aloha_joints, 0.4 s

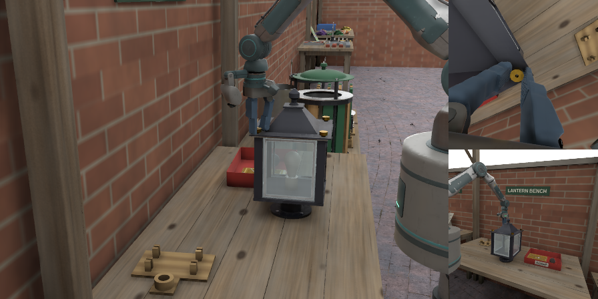R joints 13 41 96 0 44 27, 602 -133 303, 0 0 -100, 64 76 0, 23. Torso joints 327. Base. Camera 169 1271 684, 34 -90 -29, -94 -35 -1
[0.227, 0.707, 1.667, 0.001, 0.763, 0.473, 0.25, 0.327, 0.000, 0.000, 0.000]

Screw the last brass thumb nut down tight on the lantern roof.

[0.226, 0.708, 1.664, 0.002, 0.768, 0.473, 0.37, 0.327, 0.000, 0.000, 0.000]
